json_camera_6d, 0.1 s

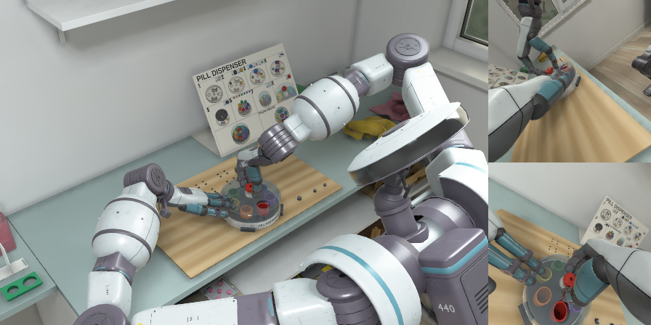R 20 73 1658, 1 80 59, -44 -53 72, 38, tips 21 29 153, 33 88 155, 9 88 154. L -139 188 1591, 3 78 63, -82 38 -43, 35, tips 72 -128 92, 37 -177 119, 6 -190 126. Base. Camera 1147, 0 -80 -59
{"right": {"position": [0.020, 0.073, 1.658], "rotation": [-0.898, 0.269, -0.348, -0.440, -0.530, 0.725], "gripper": 0.038, "thumb": [0.021, 0.029, 0.153], "index": [0.033, 0.088, 0.155], "middle": [0.009, 0.088, 0.154]}, "left": {"position": [-0.139, 0.188, 1.591], "rotation": [0.574, 0.500, -0.649, -0.818, 0.383, -0.429], "gripper": 0.035, "thumb": [0.072, -0.128, 0.092], "index": [0.037, -0.177, 0.119], "middle": [0.006, -0.190, 0.126]}, "base": [0.000, 0.000, 0.000]}

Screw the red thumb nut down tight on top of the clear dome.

{"right": {"position": [0.020, 0.072, 1.659], "rotation": [-0.604, 0.472, -0.642, -0.797, -0.354, 0.489], "gripper": 0.037, "thumb": [0.021, 0.029, 0.153], "index": [0.033, 0.087, 0.154], "middle": [0.009, 0.087, 0.155]}, "left": {"position": [-0.141, 0.195, 1.595], "rotation": [0.572, 0.492, -0.657, -0.821, 0.338, -0.461], "gripper": 0.021, "thumb": [0.072, -0.128, 0.092], "index": [0.038, -0.177, 0.120], "middle": [0.006, -0.176, 0.139]}, "base": [0.000, 0.000, 0.000]}
